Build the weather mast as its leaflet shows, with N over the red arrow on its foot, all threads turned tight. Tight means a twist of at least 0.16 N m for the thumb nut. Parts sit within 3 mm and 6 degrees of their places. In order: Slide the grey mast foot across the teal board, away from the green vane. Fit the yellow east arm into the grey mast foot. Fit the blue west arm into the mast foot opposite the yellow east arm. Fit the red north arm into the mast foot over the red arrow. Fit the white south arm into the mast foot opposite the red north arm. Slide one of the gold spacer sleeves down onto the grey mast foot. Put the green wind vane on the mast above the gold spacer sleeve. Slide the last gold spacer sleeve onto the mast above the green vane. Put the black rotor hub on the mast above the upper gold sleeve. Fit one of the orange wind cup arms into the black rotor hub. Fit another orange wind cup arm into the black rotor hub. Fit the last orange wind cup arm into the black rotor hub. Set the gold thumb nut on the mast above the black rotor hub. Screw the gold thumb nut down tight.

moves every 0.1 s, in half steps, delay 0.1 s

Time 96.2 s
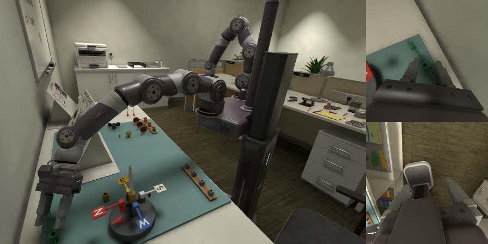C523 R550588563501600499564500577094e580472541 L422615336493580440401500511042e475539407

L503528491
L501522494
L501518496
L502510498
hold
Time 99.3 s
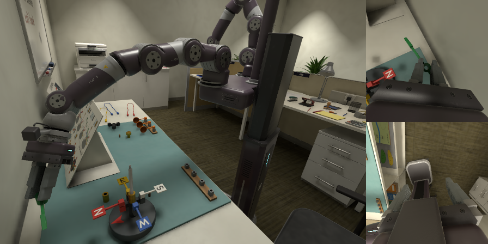C523 R550552563501600499564500577094e582437540 L422586334493580440401500511021e475511406

R502482502e493476505 L502482502e500486500
L502492502e500498500
hold
hold
hold
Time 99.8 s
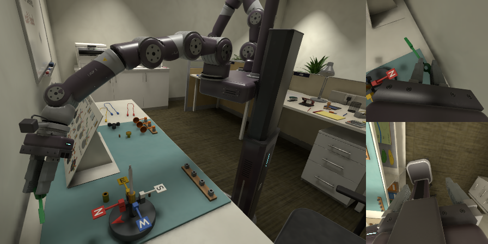C523 R550548563501600499564500577094e580432542 L422583334493580440401500511021e475507406

hold
L524482510500502500500
L549468522
L577452535500504502500
L599444545502504502500
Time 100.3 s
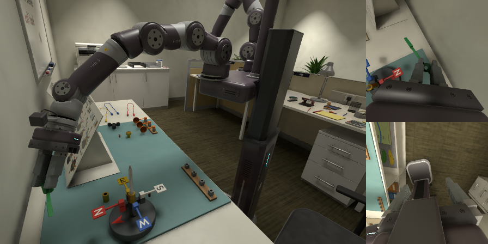C523 R550548563501600500564500577094e580432541 L430577337491579439401499514021e479490407

L613442551502504502500
L617450552502502500500
L619458554502502498500
L621466554501504496500
L615476551
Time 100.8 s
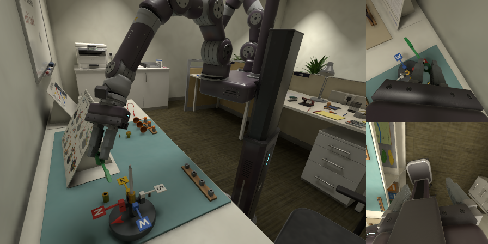C523 R550548563501600500564500577094e580432541 L456566349488579440402498517021e493469413

L601488545499502496500
L566508529
L531524513
L509522503
L502512502
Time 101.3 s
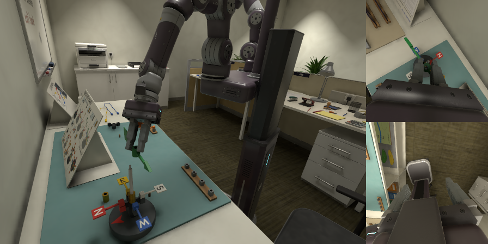C523 R550548563501600499564500577094e580432541 L474567357489579440402500519021e507464421

hold
hold
hold
hold
hold
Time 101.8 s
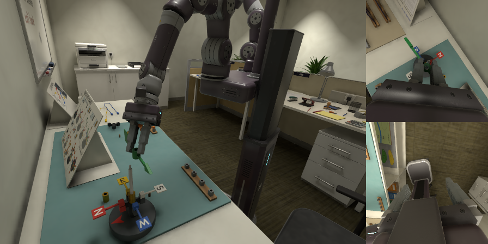C523 R550548563501600499564500577094e580432541 L474568357489579440402500519021e507465421

hold
hold
L502498500
L499500496
L497500492
